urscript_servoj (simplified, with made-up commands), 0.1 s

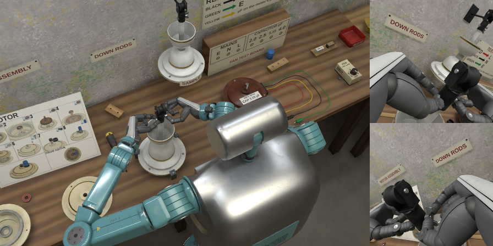R joints 33 14 -47 127 20 -54 97, 409 104 1149, 0 97 -24, 100 0 0, 2, tips 18 34 106, 18 57 108, 7 44 67. L joints 21 73 -26 137 63 -20 89, 410 141 1155, 5 -95 -30, -100 -6 0, 0, tips 15 -35 124, 16 -55 125, 7 -45 63. Torso joints 370. Base. Camera -373 444 2452, 47 -26 -84, -46 -89 1
right: servoj([0.5754, 0.2419, -0.8135, 2.2198, 0.3454, -0.9508, 1.6975])
right: rq_move(250)
right: set_thumb([0.018, 0.034, 0.106])
right: set_index([0.018, 0.057, 0.108])
right: set_middle([0.007, 0.044, 0.067])
left: servoj([0.3615, 1.2772, -0.4482, 2.3851, 1.1005, -0.3536, 1.5533])
left: rq_move(255)
left: set_thumb([0.015, -0.035, 0.124])
left: set_index([0.016, -0.055, 0.125])
left: set_middle([0.007, -0.045, 0.063])
set_torso([0.370])
set_base([0.000, 0.000, 0.0000])

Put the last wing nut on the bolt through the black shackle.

right: servoj([0.5777, 0.2210, -0.8219, 2.2070, 0.3309, -0.9550, 1.6976])
right: rq_move(255)
right: set_thumb([0.018, 0.035, 0.106])
right: set_index([0.019, 0.055, 0.107])
right: set_middle([0.007, 0.044, 0.068])
left: servoj([0.3624, 1.2734, -0.4483, 2.3854, 1.0974, -0.3570, 1.5551])
left: set_thumb([0.018, -0.048, 0.120])
left: set_index([0.018, -0.043, 0.120])
set_base([0.000, 0.000, 0.0002])
